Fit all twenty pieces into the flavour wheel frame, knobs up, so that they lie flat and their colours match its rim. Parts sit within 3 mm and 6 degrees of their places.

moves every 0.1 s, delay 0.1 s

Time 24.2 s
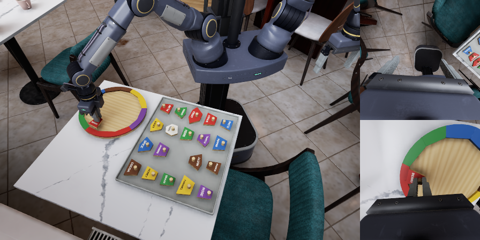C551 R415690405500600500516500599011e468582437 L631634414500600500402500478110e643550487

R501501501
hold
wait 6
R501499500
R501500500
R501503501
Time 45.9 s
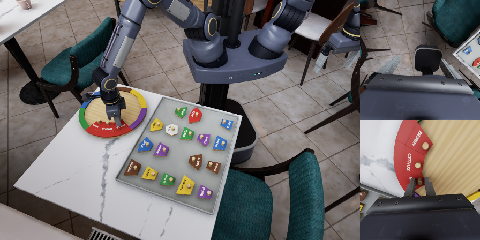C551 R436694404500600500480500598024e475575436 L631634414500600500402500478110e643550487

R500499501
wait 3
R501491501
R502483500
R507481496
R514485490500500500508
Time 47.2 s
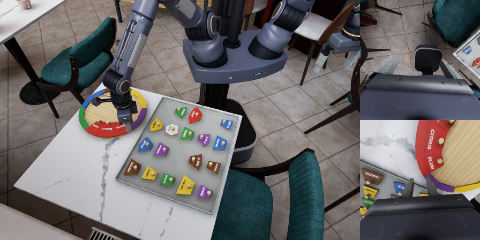C551 R454687388500600500480500598032e485571432 L631634414500600500402500478110e643550487

R540499467
R541499467
R541499466
R542499467
R541499467
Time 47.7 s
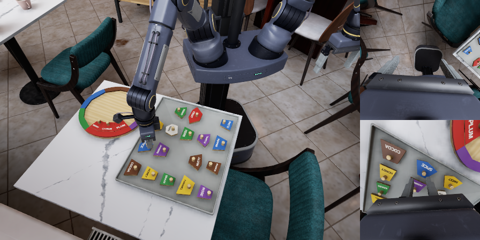C551 R475686370500600500480500598032e496574423 L631634414500600500402500478110e643550487

R542499466
R541499466
R541499466
R541499466
R540499467
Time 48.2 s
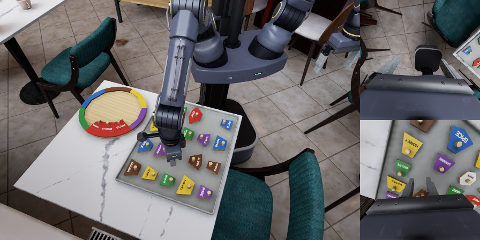C551 R496686351500600500480500598032e508581413 L631634414500600500402500478110e643550487

R541499467
R541499466
R538499469
R534500473
R529501476
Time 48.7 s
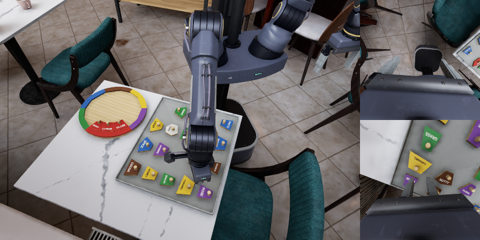C551 R517686334500600500480500598032e519593405 L631634414500600500402500478110e643550487

R521502482
R513504489
R507504495
R503503499
R501501500
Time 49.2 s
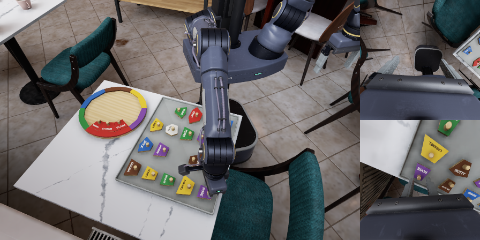C551 R523688328500600500480500598032e523601402 L631634414500600500402500478110e643550487

hold
hold
hold
R500505500
R500511499
R500513500
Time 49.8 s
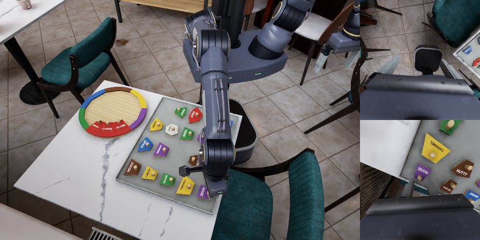C551 R523690328500600500480500598032e523602401 L631634414500600500402500478110e643550487

R500511501
R500507501
R500504501500500500475
hold
R500501501
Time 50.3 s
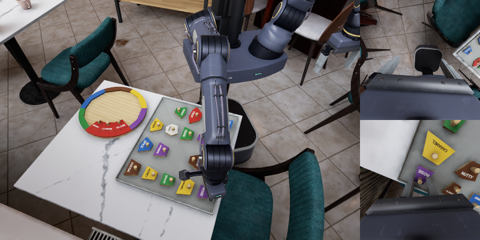C551 R523695328500600500480500598032e523606400 L631634414500600500402500478110e643550487

hold
hold
hold
R500492501
R499483501
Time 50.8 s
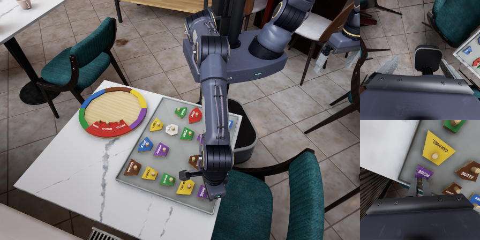C551 R523694327500600500480500598011e523605400 L631634414500600500402500478110e643550487

R496475504499496500504
R492473510500491500500
R483478520500482500500
R473487528500474500500
R467494534500468500500
